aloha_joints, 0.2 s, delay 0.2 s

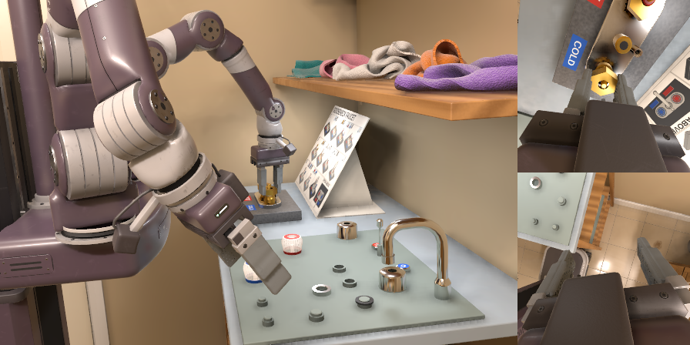R joints 68 3 20 125 50 46 -134, 276 -393 187, 50 23 -83, 43 -90 1, 94. L joints 28 21 35 88 -11 35 89, 402 395 81, -4 11 -99, 96 29 0, 35. Torso joints 711. Base. Camera 230 -970 423, 10 97 -21, 99 -12 -6
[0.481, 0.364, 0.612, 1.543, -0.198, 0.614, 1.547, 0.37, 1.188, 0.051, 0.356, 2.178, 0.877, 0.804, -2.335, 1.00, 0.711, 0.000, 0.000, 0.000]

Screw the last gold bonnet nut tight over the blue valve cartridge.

[0.485, 0.366, 0.618, 1.546, -0.199, 0.603, 1.544, 0.24, 1.188, 0.051, 0.356, 2.178, 0.877, 0.805, -2.336, 1.00, 0.711, 0.000, 0.000, 0.000]
